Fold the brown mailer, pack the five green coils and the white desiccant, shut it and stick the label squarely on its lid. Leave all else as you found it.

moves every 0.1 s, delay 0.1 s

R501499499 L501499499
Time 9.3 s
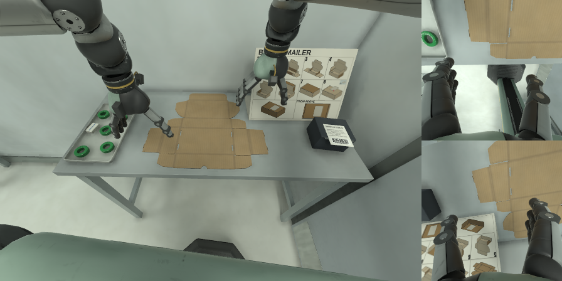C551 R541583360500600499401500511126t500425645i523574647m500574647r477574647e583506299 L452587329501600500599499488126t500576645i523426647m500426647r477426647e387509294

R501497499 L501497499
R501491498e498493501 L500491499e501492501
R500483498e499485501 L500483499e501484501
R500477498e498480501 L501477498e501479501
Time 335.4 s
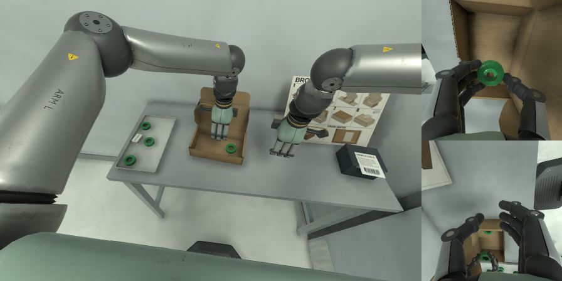C551 R560615336503599514477514404027t500477645i523522646m500521646r477521647e615518286 L511626362500600500522500597043t500528644i523473646m500468647r477481644e451529325

L499514499501499500500
L499526499501498500500
L499532498
L498532498500499500500
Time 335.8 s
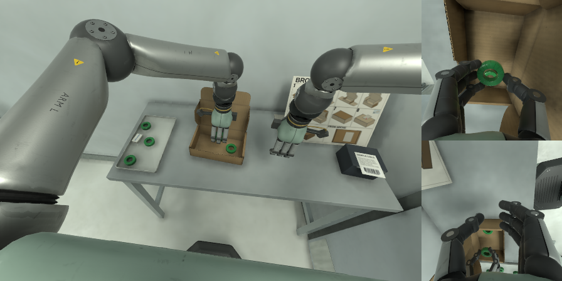C551 R560615336503599514477514404027t500477645i523522646m500521646r477521647e615519286 L511634362500600500521500598043t500528644i523473646m500468647r477481644e452535327

L498528498500499500500
L499523499
L499518498
L499513498
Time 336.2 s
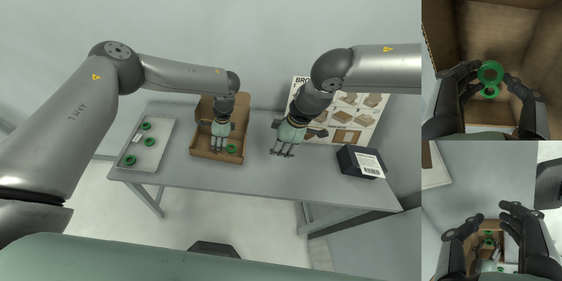C551 R560615336503599514477514404027t500477645i523522646m500521646r477521647e615519286 L511647361499600500520500598043t500528644i523473646m500468647r477481644e453542327

L499505499
L499501499
hold
L499499499
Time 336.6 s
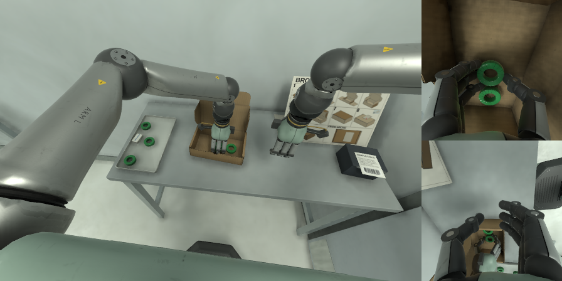C551 R560615336503599514477514404027t500477645i523522646m500521646r477521647e615519286 L511648362500600500520500598043t500528644i523473646m500468647r477481644e454543328

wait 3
L498500499
hold
L498500499500499500500
hold
hold
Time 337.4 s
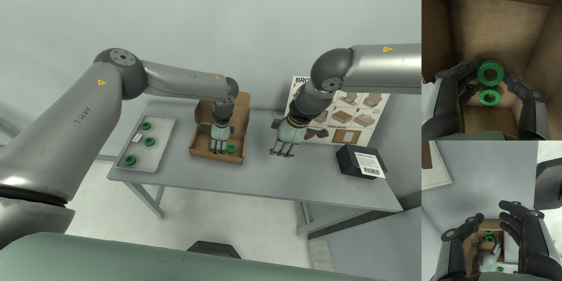C551 R560615336503599514477514404027t500477645i523522646m500521646r477521647e615519286 L511649362500600500519500598043t500528644i523473646m500468647r477481644e453543328

L499500499t500492498i500505499m500509498
Lt500499500i500501500m500501500
Lt500501500i500499500m500499500r500499500
hold
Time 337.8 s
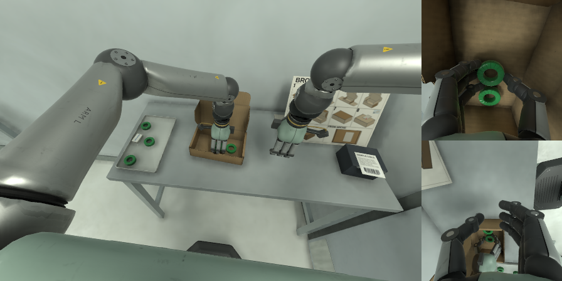C551 R560615336503599514477514404027t500477645i523522646m500521646r477521647e615519286 L511649362500600500519500598045t500530645i523473647m500467647r477481644e453543328

Lt500500499i500499500m500498500r500498500
Lt500500499i500498500r500498500
Lt500504500i500494500m500494501r500494501
Lt500509500i500491500m500490500r500486501
Lt500511501i500491500m500487500r500484502
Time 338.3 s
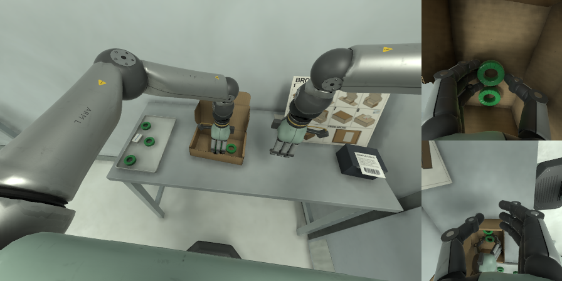C551 R560615336503599514477514404027t500477645i523522646m500521646r477521647e615519286 L511649362499600500519500598049t500533644i523469647m500466647r477477645e453543328

Lt500507500m500487499r500487501
Lt500503501m500490500
Lr500496500
L499487499i500499500m500503500r500496500
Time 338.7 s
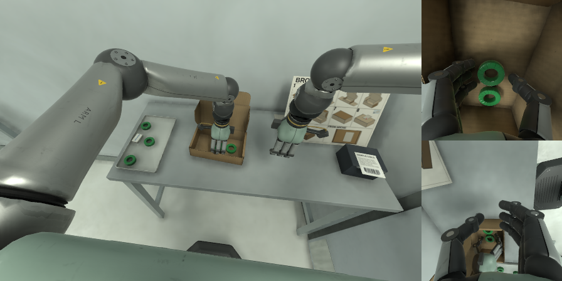C551 R560615336503599514477514404027t500477645i523522646m500521646r477521647e615519286 L511649362500600500519500598070t500540645i523462647m500452646r477464646e453543328

L499465499m500506500r500496501
L493452496m500507500r500499501
L481454490m500506500e475468496
L462467483r500501500
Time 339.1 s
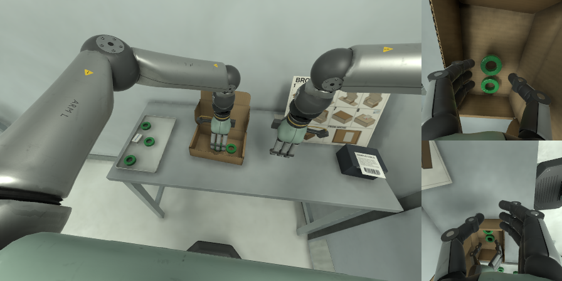C551 R560615336503599514477514404027t500477645i523522646m500521646r477521647e615519286 L509634360500600500519500598065t500540645i523461646m500457647r477460647e446532326

L442486478m500503500
L430498479
L426500484
L427500494e439498481
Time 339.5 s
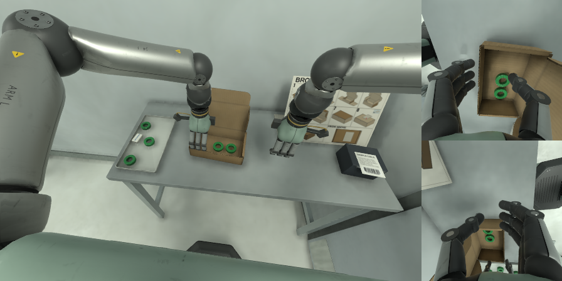C551 R560615336503599514477514404027t500477645i523522646m500521646r477521647e615518286 L483628352500600501519499598062t500540645i523461646m500461647r477461647e417528322

L427502504499500500500e447499479
L428504515
L432507524
L433510531
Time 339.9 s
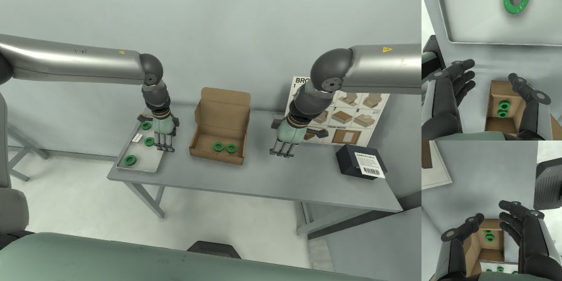C551 R561615336503599514477514404027t500477645i523522646m500521646r477521647e616519287 L452630357501600500519500598062t500540645i523461646m500461647r477461647e397529313

L435514534
L452511526e498506500
L478505512
L497499502
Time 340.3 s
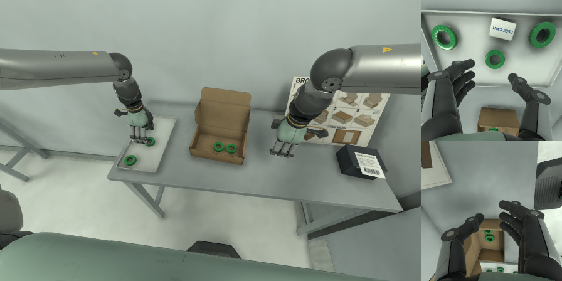C552 R561615336503599514477514404027t500477645i523522646m500521646r477521647e616519286 L428635369500600500519500598062t500540645i523461646m500461647r477461647e393532310

L502498499
hold
L500505500500501500500
L499517500500502500500e501517505
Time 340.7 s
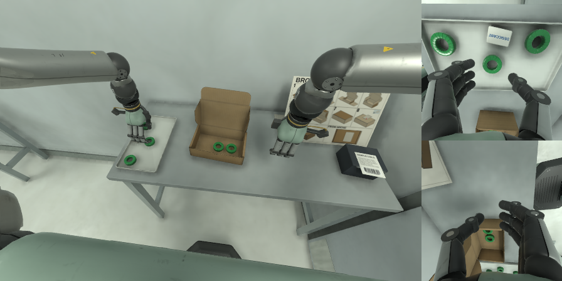C551 R561615336503599514477514404027t500477645i523522646m500521646r477521647e616519286 L428635369500600500519500598062t500540645i523461646m500461647r477461647e393532311

L499523500500502500500e502520506
L499521500e503515505
L500517499
L500516498
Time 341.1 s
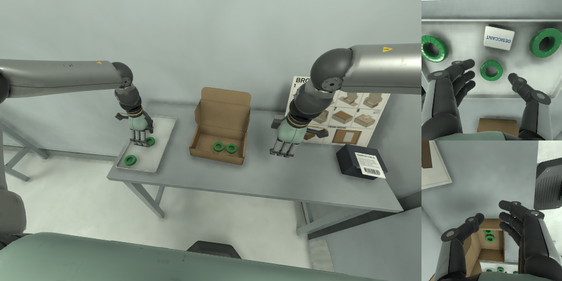C551 R561615336503599514477514404027t500477645i523522646m500521646r477521647e616519286 L427644370500600500521500598062t500540645i523461646m500461647r477461647e393539312

L500511499
L500505499
hold
hold
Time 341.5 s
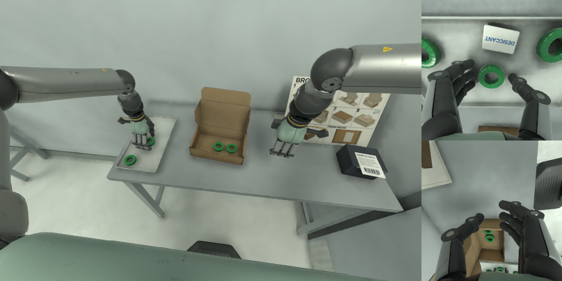C551 R561615336503599514477514404027t500477645i523522646m500521646r477521647e616519286 L427648370500600500521500598062t500540645i523461646m500461647r477461647e394541313

Lt500497500i500503500m500503500r500503500
Lt500493500i500507500m500507500r500507500
Lt500490500i500510500m500510500r500510500
Lt500488500i500512500m500512500r500512500
Lt500498499i500501500m500501500r500501500
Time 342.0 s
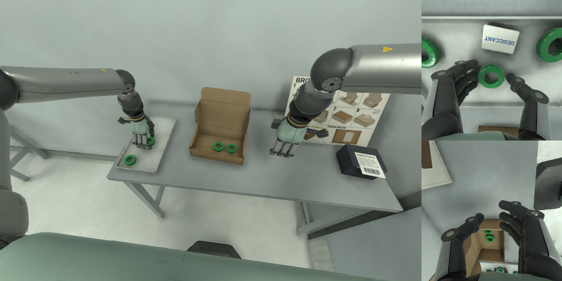C551 R561615336503599514477514404027t500477645i523522646m500521646r477521647e616519286 L427648370500600500521500598047t500534645i523470647m500469647r477469647e393541313

Lt500493498i500502499m500502499r500502499
L500493498t500486496i500504499m500506499r500504499
L500481498t500481494i500508498m500509498r500508498
L507471500500502500500t500484496m500511498r500506499
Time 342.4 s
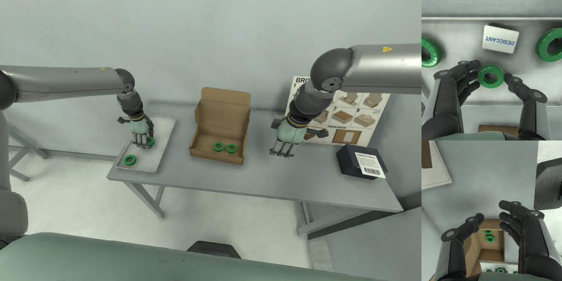C552 R561615336503599514477514404027t500477645i523522646m500521646r477521647e616519286 L427645369500600500521500598044t500528644i523474646m500466647r477473646e393539312

L520469501500504500500t500484495i500508498m500519496r500509498
L536473498500505501500t500484496i500506499m500520496
L550479489500505501500
L556483479i500503500
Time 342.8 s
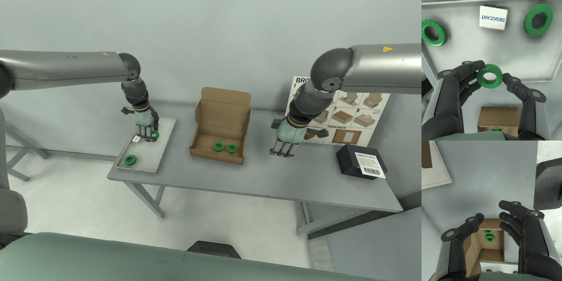C551 R561615336503599514477514404027t500477645i523522646m500521646r477521647e616519286 L441634368500600500528500596043t500528644i523479645m500467647r477474646e398534315

L556482472500500500500i500502500e521489509
L555482470500498500500e523489509
L557483472500496499500e528491511
L559487482500495499500e542488514
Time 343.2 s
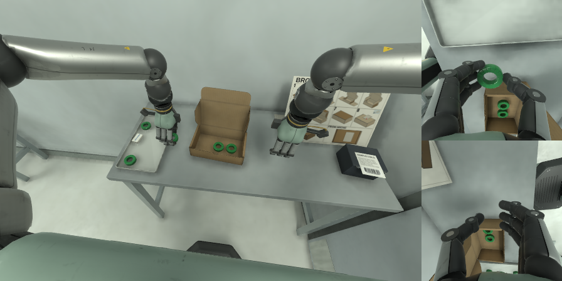C551 R561615336503599514477514404027t500477645i523522646m500521646r477521647e616518286 L466627356500600500525500597043t500528644i523479645m500467647r477474646e408529319

L560491497500495500500e553487515
L558496514e559497515
L552501530e561507513
L538503530e549509508
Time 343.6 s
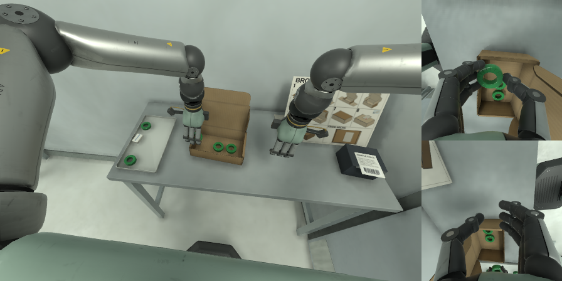C551 R560615336503599514477514404027t500477645i523522646m500521646r477521647e615519287 L491625362499600500521500598043t500528644i523479645m500467647r477474646e433527325

L516501514
hold
hold
hold
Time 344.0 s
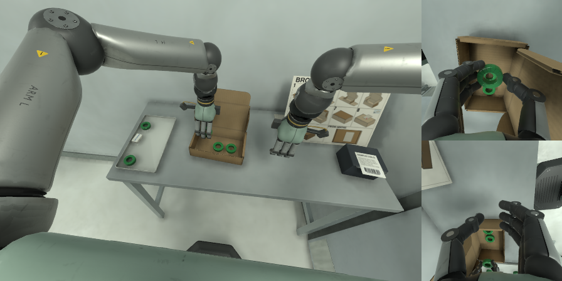C551 R560615336503599514477514404027t500477645i523522646m500521646r477521647e615518286 L496625365499600500521500598043t500528644i523479645m500467647r477474646e438528326

hold
hold
L499500501
hold
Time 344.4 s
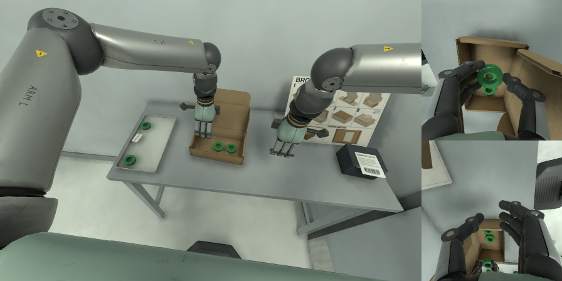C551 R560615336503599514477514404027t500477645i523522646m500521646r477521647e615518286 L496626366500600500521500598043t500528644i523479645m500467647r477474646e438528325

hold
hold
L499513498
L499528498500499500500
L498534498
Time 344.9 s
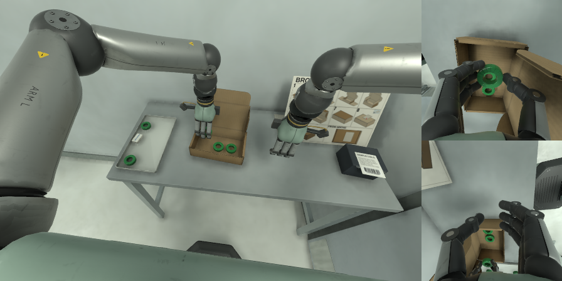C551 R560615336503599514477514404027t500477645i523522646m500521646r477521647e615518286 L496630366500600500521500598043t500528644i523479645m500467647r477474646e439532327

L499531498
L499527498501499500500
L499523497
L499518498
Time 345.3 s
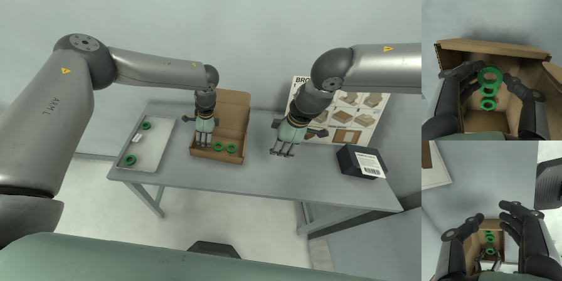C552 R560615336503599514477514404027t500477645i523522646m500521646r477521647e615518286 L495644365499600500519500598043t500528644i523479645m500467647r477474646e440540328

L499513499
hold
L499500499
hold
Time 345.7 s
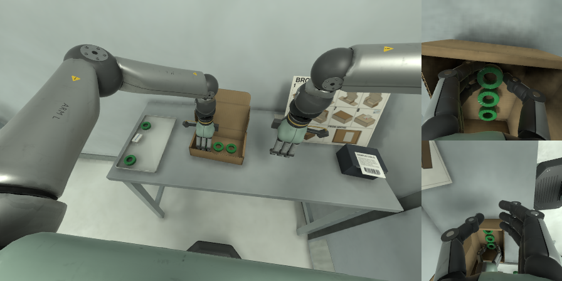C551 R560615336503599514477514404027t500477645i523522646m500521646r477521647e615518286 L495648365499600500519500598043t500528644i523479645m500467647r477474645e440542328

hold
Lt500487497m500514497r500506499
Lt500496499i500501500m500505499r500502500
Lt500501500i500499500m500499500r500499500
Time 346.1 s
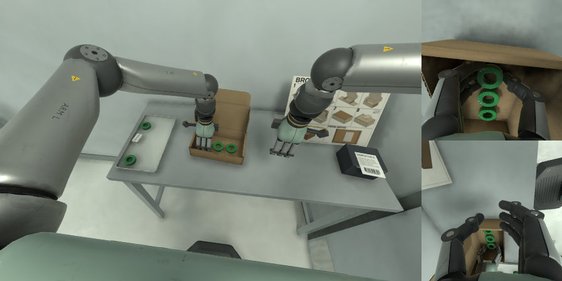C551 R560615336503599514477514404027t500477645i523522646m500521646r477521647e615518286 L495648365500600500519500598044t500529645i523480645m500467647r477474645e440542328

hold
Li500498500m500499500r500499500
L500500499t500501500i500498500m500499500r500499500
Lt500502500i500496500m500497500r500497500
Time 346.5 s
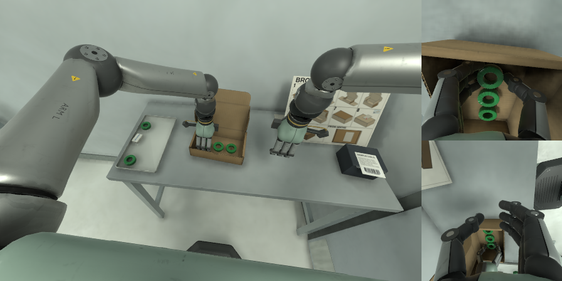C551 R560615336503599514477514404027t500477645i523522646m500521646r477521647e615518286 L495648365499600500519500598047t500531645i523478645m500466647r477473646e440542328

Lt500507500i500490501m500493500r500492500
Lt500511500i500485501m500488500r500489501
Lt500509500i500487501m500488500
Lt500505500m500489500
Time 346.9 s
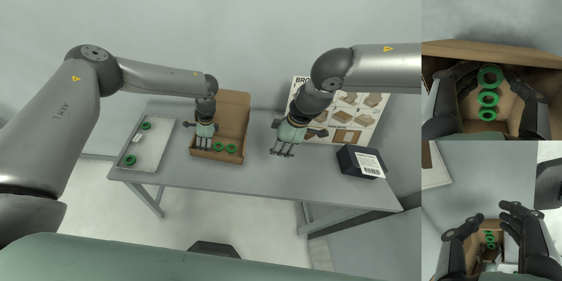C551 R560615336503599514477514404027t500477645i523522646m500521646r477521647e615518286 L495648365499600500519500598063t500539645i523465646m500458647r477464646e440542328

Li500496500
L499496499m500498499r500497500
L499479499m500504500r500496500
L498459498m500506500r500498500
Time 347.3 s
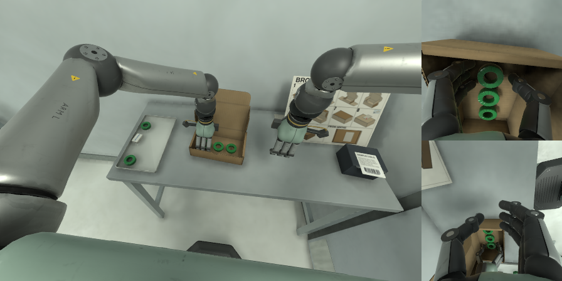C552 R560615336503599514477514404027t500477645i523522646m500521646r477521647e615518286 L495645365499600500519500598069t500540645i523462646m500453646r477461646e439540328

L494451491500499500500m500506500e487468494
L485456483499498500500m500505500r500501500
L467474473499496500500m500504500
L449493469500494500500
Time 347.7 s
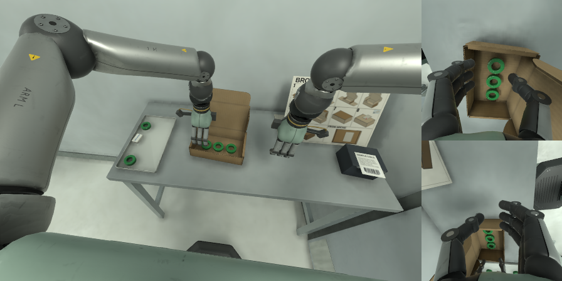C551 R560615336503599514477514404027t500477645i523522646m500521646r477521647e615519286 L488628358499600500516500599063t500540645i523462646m500459646r477461646e427528325

L438503485500493500500
L435505507499493500500
L438507526499494500500e469505489
L443508538499495500500e482504493
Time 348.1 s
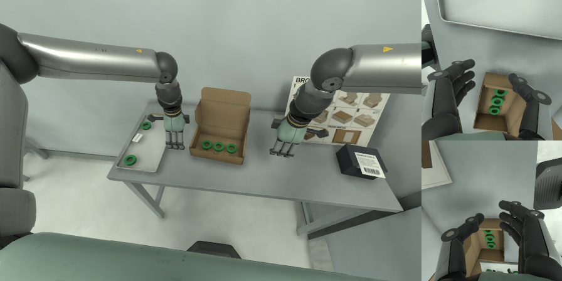C551 R561615336503599514477514404027t500477645i523522646m500521646r477521647e616519287 L461630360500600500506500600062t500540645i523462646m500460646r477461646e407530318

L449507544500495500500
L449506547500495501500
L449506547501495501500
L449505545501496500500
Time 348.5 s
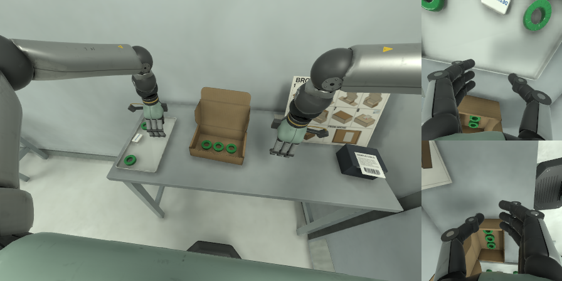C551 R561615336503599514477514404027t500477645i523522646m500521646r477521647e616519286 L435634383500600499498501600062t500540645i523462646m500460646r477461646e406533319

L448503539501496500500
L449502533501496501500
L465501520501497501500
L487499507
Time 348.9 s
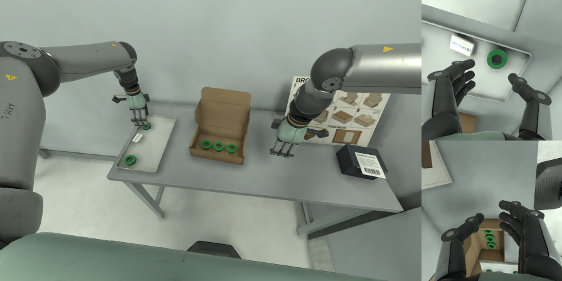C552 R561615336503599514477514404027t500477645i523522646m500521646r477521647e616518286 L418635395500600499493501600062t500540645i523462646m500460646r477461646e413540323

hold
hold
hold
hold
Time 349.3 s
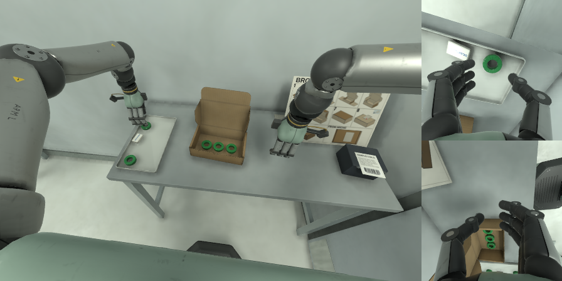C551 R561615336503599514477514404027t500477645i523522646m500521646r477521647e616518286 L418635395500600500493500600062t500540645i523462646m500460646r477461646e413540323

L501499498
L502498497
L501498497
hold
hold
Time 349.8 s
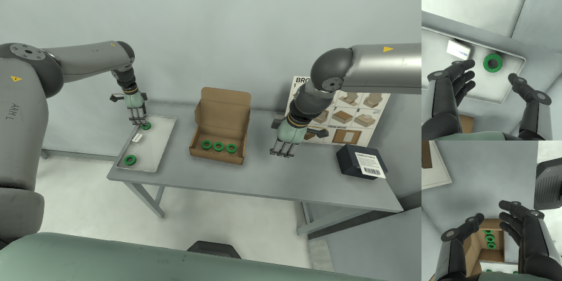C551 R561615336503599514477514404027t500477645i523522646m500521646r477521647e616518286 L418635395500600500493500600062t500540645i523462646m500460646r477461646e412539323

L500511499
L500522499
L500523499e508524504
L500519499e506523504
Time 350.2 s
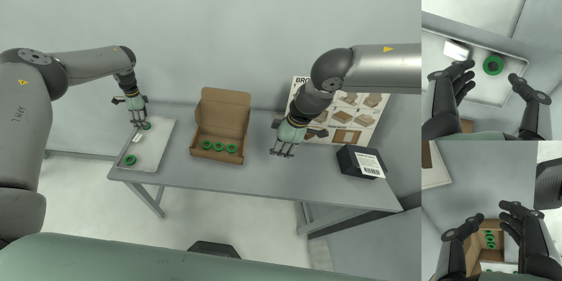C551 R561615336503599514477514404027t500477645i523522646m500521646r477521647e616518286 L418641395500600500493500600062t500540645i523462646m500460646r477461646e414545324

L500517498
L500514498
L501508498
hold
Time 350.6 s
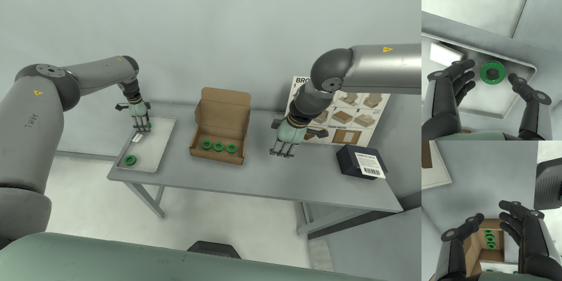C551 R561615336503599514477514404027t500477645i523522646m500521646r477521647e616519286 L418648395500600500493500600062t500540645i523462646m500460646r477461646e415550324

hold
L500499498t500498500i500502500m500502500r500502500
Lt500495500i500505500m500505500r500505500
Lt500491500i500509500m500508500r500509500
Lt500489500i500511500m500511500r500511500
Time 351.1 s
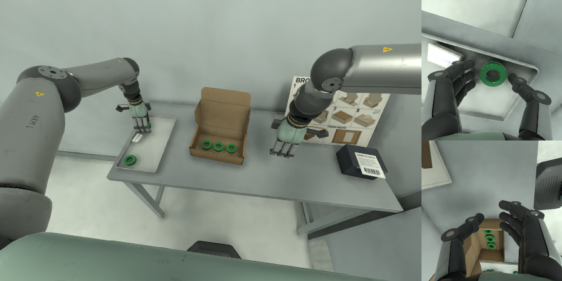C551 R561615336503599514477514404027t500477645i523522646m500521646r477521647e616519286 L418649395500600500493500600057t500538645i523464646m500463646r477463646e414550324

Lt500489500i500510500m500512500r500511500
Lt500496499i500502500m500502500r500501500
Lt500490497i500502499m500505499r500502499
Lt500483495i500504499m500509498r500504499
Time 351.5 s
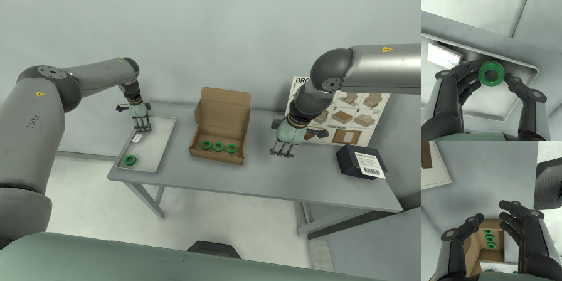C551 R561615336503599514477514404027t500477645i523522646m500521646r477521647e616519286 L418649395500600500493500600046t500532645i523473646m500468647r477472646e415550324

Lt500483495i500506499m500511498r500506499
Lt500482495i500509498m500515497r500508499
Li500510498m500517497r500506499
Lt500483495m500518496r500505499
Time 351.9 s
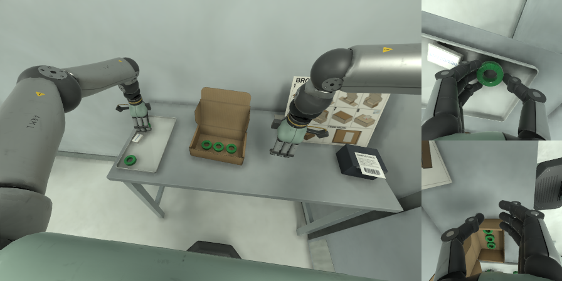C551 R561615336503599514477514404027t500477645i523522646m500521646r477521647e616519286 L418649395500600500493500600044t500528644i523474646m500467647r477478645e415550324

L500497498i500510498r500503499
L500486498t500482495
L502474497
L510470487
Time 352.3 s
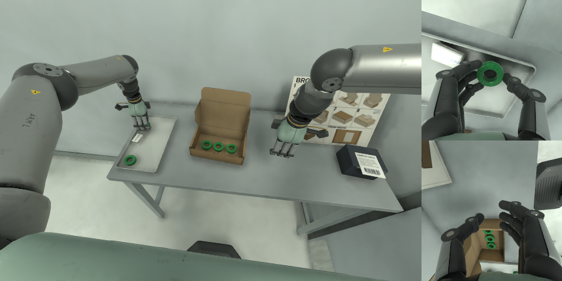C552 R561615336503599514477514404027t500477645i523522646m500521646r477521647e616519286 L418643395500600500493500600043t500528644i523474646m500467647r477479645e413547323

L521472476500501500500
L533479464500502500500
L543486457
L548489456499502500500
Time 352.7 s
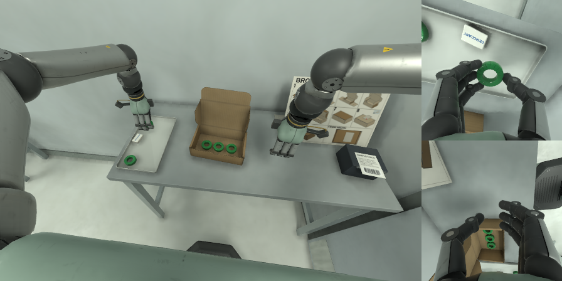C551 R561615336503599514477514404027t500477645i523522646m500521646r477521647e616519286 L431634381499600501495499600043t500528644i523474646m500467647r477479645e401539317

L552488457e500485497
L554487459499502499500e509482501
L554486461e515487505
L556487465500502500500e523485508
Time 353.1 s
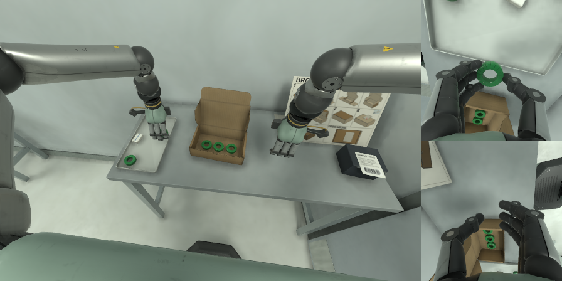C551 R561615336503599514477514404027t500477645i523522646m500521646r477521647e615518286 L454629363500600500497500600043t500528644i523474646m500467647r477479645e402532317

L559487470500503500500e533483511
L561488475499503500500e540487513
L562490482499503500500e546494514
L564493488499505499500e552497513
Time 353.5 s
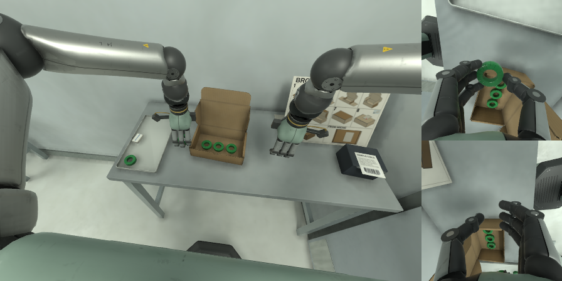C551 R561615336503599514477514404027t500477645i523522646m500521646r477521647e615519286 L481624353499600500502500600043t500528644i523474646m500467647r477479645e419526322

L565495494500506499500
L565497502500506500500
L564501509500507500500
L564505516500508499500
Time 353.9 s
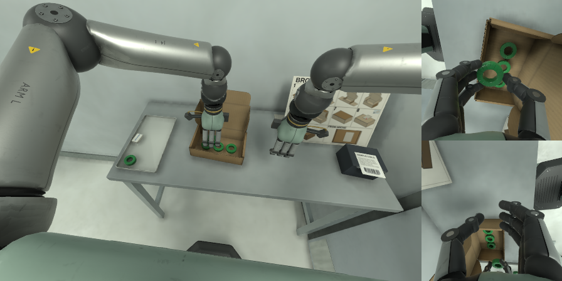C551 R560615336503599514477514404027t500477645i523522646m500521646r477521647e615518286 L510623353499600500511500599043t500528644i523474646m500467647r477479645e446527325

L557507520501508499500
L534504513501505499500
L509500503
L497498500
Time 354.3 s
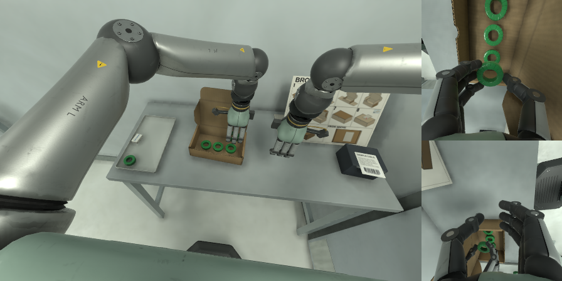C552 R560615336503599514477514404027t500477645i523522646m500521646r477521647e614518286 L525626359500600500519500598043t500528644i523474646m500467647r477479645e463531323

hold
L498502499
L500516499
L500531499
